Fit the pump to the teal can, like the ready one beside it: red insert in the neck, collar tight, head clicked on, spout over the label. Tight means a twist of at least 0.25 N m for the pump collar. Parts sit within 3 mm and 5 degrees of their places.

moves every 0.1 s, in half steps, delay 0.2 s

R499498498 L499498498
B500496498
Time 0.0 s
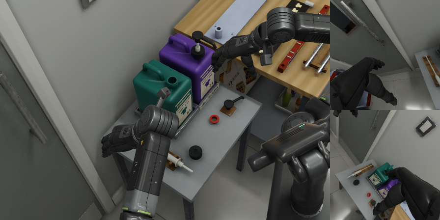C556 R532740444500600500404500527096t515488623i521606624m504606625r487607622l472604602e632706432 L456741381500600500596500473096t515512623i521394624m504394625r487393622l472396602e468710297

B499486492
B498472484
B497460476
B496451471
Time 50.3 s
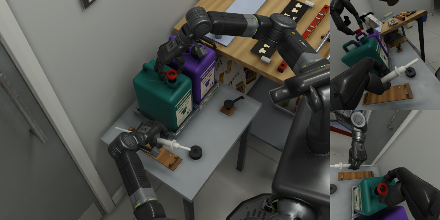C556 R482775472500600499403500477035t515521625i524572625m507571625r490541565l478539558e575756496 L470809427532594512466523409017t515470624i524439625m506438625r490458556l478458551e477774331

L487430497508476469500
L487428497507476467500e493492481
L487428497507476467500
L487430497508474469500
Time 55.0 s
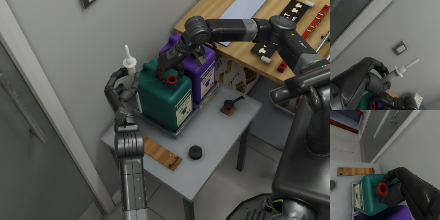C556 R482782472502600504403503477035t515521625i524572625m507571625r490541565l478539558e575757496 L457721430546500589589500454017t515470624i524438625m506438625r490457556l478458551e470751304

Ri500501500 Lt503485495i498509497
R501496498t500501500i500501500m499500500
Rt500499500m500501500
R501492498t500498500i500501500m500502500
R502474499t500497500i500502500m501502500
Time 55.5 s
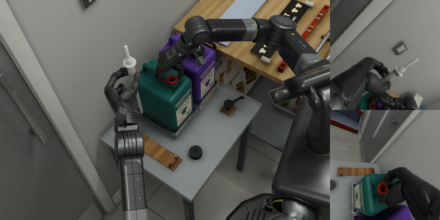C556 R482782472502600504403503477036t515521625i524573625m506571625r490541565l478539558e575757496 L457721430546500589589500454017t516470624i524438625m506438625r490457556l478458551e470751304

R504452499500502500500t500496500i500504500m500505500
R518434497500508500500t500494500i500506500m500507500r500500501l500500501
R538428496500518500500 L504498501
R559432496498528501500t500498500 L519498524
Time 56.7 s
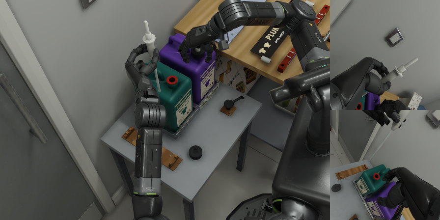C556 R508754471500600501402500521050t515514625i524579625m507580625r490540566l478539559e591744500 L473722457546500589589499454017t516470624i524438625m506438625r490457556l478458551e473759336

R510492497499504498500 L529524544e521516544
L511522516t501485496m500506498e511512518
L507510502500500500500e507508509
Le501500504
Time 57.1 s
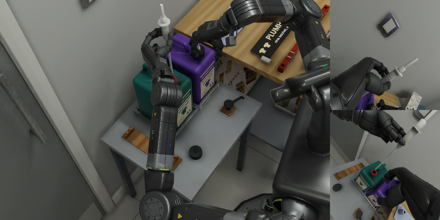C556 R513751471500600500404500529050t515514625i524579625m507580625r490540566l478539559e592743500 L481725470545500589589499455017t516470624i524438625m506438625r490457556l478458551e477762347

hold
hold
hold
hold
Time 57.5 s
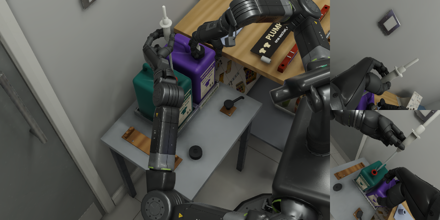C556 R513751471500600500404500529050t515514625i524579625m507580625r490540566l478539559e592743500 L482726471545500589589499455017t515470624i523439625m506438625r490457556l478458551e477762347

hold
hold
hold
L501498496
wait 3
Rt500503500i500497500m500497500 L499510496
Rt500509500i500492500m500491500 L498526494499500502500
Rt500502500i500499500m500499500 L498540494
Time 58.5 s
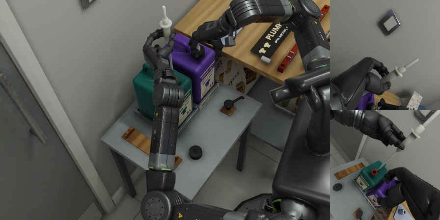C556 R513751471500600500404500529050t515515625i524579625m507580625r490540566l478539559e592743500 L482726470545500589589499455017t515470624i523439625m506438625r490457556l478458551e477763347

Rt500507499i500497500m500497499r500501498l501500499 L501542496
Rt500504500i500496500m500496500r500501500l501500500 L501550498
Rt500505500 L501562498
Ri500495500m500496500r500500501 L501576498
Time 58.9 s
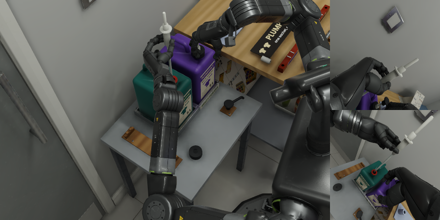C556 R513751471500600500404500529038t515521624i524574625m507574625r490540565l479539559e592743500 L481734470545501589589499455017t515470624i523439625m506438625r490457556l478458551e479768345

R499492498t500504499i500498499 L501584498
R489472497t500508498i500496499m500497499r500500497l500500498 L501588496e523550485
R477448498t499500500i500499500m500499500r500499500l500500501 L501588496
R458426497500498500500t500497501i500500501r500500501l500500501 L501588496
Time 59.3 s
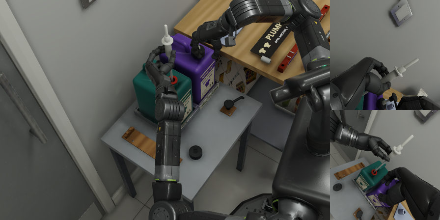C556 R513750471500600500404500529028t515526624i524569625m507569625r490541566l479539559e591743500 L481749470545502589589499455017t515470624i523439625m506438625r490457556l478458551e483779343

R444420499500494500500t500496501 L501586498
R423434499500484500500e416468482 L501574498
R409458500502476501500 L501558498
R401486501502470501500 L501532498
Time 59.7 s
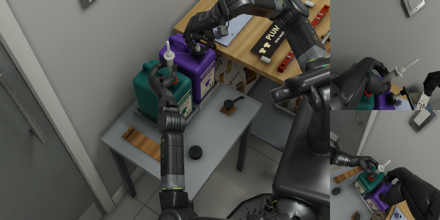C556 R504737471500600500404500527028t515525625i524568626m507569625r490540566l479539560e576737498 L481766470545501589589499455017t515470624i523439625m506438625r490457556l478458551e488787340

R406506499501468502500
R431530498501476502500
R462546498501486502500
R489552499
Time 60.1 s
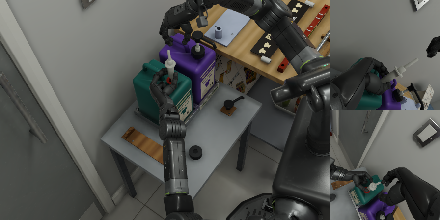C556 R486735472501600500400501507028t515525625i524568626m507569625r490540566l479539560e564737494 L481772470545501589589499455017t515470624i523439625m506438625r490457556l478458551e490789340

R499546498
R501526498
hold
hold
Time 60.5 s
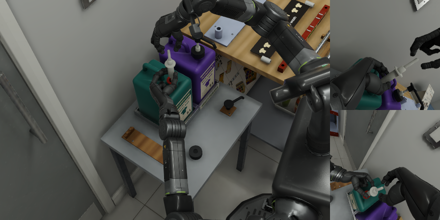C556 R483745472500600500400500504028t515525625i524568626m507569625r490540566l479539560e565742495 L481772470545502589589499455017t515470624i523439625m506438625r490457556l478458551e490789340

R501498498
hold
R501498498
hold
hold
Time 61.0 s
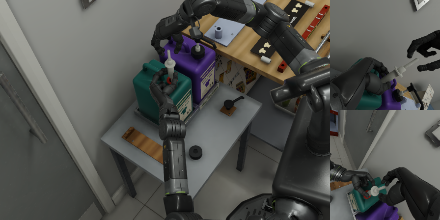C556 R482745472500600500400500504028t515525625i524568626m507569625r490540566l479539560e566742495 L481772470545502589589499455017t515470624i523439625m506438625r490457556l478458551e490789340

hold
R500498494t500504500i500496500m500498500
R499500490t500506500i500494500m500495500
R499500490i500494500
Rt500505500i500494500m500495500
Rt500505500i500494500m500495500
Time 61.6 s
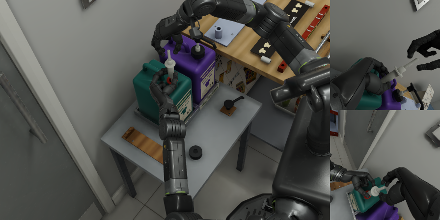C556 R482746471500600500400500504020t515530625i524564626m507565625r490540566l479539560e565742494 L481772470545502589589499455017t515470624i523439625m506438625r490457556l478458551e490789340

Rt500505500i500494500m500495500
Rt500505500i500494500m500495500
Rt500505500i500493500m500495500
Rt500505500m500495500
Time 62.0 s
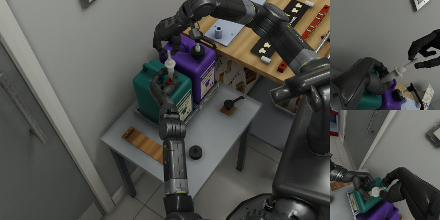C556 R482746471500600500400500504008t515535625i524556626m507559625r490540566l479539560e565742494 L481772470545502589589499455017t515470624i523439625m506438625r490457556l478458551e490789340

Rt500501500m500495500
Rt500504498i499496498m499498499r500500499
Rt501509497i499495498m499497498r500500498l500500498
Rt501514495i498495498m499496497r500500497
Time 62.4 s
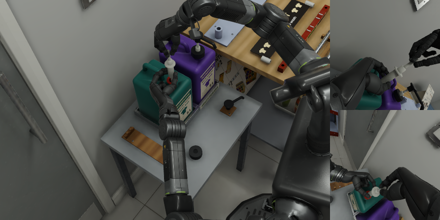C556 R482746471500600500400500504001t515537625i524551626m507555626r490540566l479539560e565742494 L481772470545502589589499455017t515470624i523439625m506438625r490457556l478458551e490789340

Ri499497499m500495497r500500497l501500497 Lt501492498i499504499m500503499
Ri499497499m500494497r500500497 L499498496t499500500i500501500m500499500
Rt501509497m500493497r500500497l501500498 Lt500501500i500499500
Rr500500497l500500498 Lt500501500i500499500m500498500
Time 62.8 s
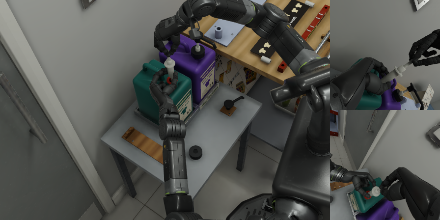C556 R482746471500600500400500504000t515541624i523548625m506556625r490540563l479540557e565742494 L481772470545501589589499455017t515470624i523438625m506438625r490457556l478458551e490789340

Rt500509497r500500497l500500498 L496498485t500502500i500498500m500498500
L483496463t500502500i500497500m500497500
R501504496t500507498i499500500r500501497l500501498 L471496440t500508500i500491500m500491500r500502504l500501503
R501514498t500505498i499498499m500497498l500501498 L463494421t500513500i500486500m500486500r500501503
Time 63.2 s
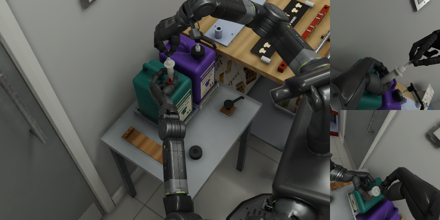C556 R482746471500600500400500504000t516542623i523548625m506555625r491540560l479540554e565742494 L480772468545502589589499455022t515473624i524436626m506435625r490457556l478458551e489789337

R501526498r499501498l500501498 L461492411502496501500i500488500m500488500r500502507l501502506
R502534499r499501499 L457488406502492501500t500506500r500500504l501501503e484496413
R502540499l500501499 L457486404502488499500r500500504
R502548499 L456482400502486499500r500500502l500500502
